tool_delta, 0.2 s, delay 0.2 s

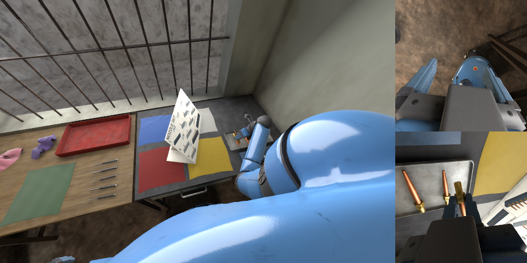R 268 731 477, -35 92 19, -87 -24 -44, 20. L -562 778 -165, 0 100 0, 35 0 94, 94. Base. Head -25 54. Camera 1661, 0 81 58, 100 0 0

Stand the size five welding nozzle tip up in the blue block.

R514484472502465499481 L500500500 B500500500
